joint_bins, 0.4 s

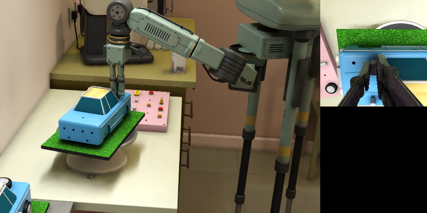R joints -59 111 70 78 -108 -113 7, 734 156 1075, 0 0 -100, 54 84 0, 9. Torso joints 612. Base. Camera 1088 1668 1662, -29 -88 -38, -96 29 5

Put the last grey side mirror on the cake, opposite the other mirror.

127 125 129 131 130 130 127 1 128 128 128 128
